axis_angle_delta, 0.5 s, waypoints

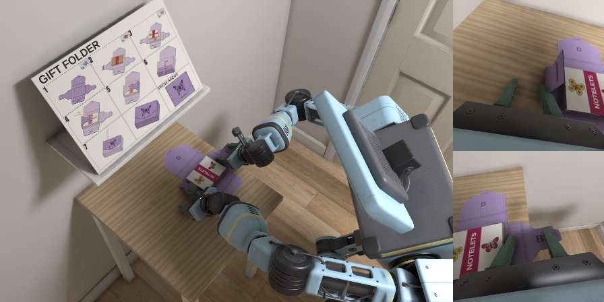R 534 -345 19, 52 -50 -69, -63 -77 7, 58. L 670 -147 18, 58 -42 -70, -63 -78 -5, 46. Base. Camera 602 549 1311, -5 -57 -82, -100 5 2

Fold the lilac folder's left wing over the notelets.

right position: -0.1 -0.1 -0.9; rotation: -0.26 0.96 0.10 1.8; gripper: 5.8
left position: -0.2 -0.3 -0.2; rotation: 0.72 0.50 0.47 0.1
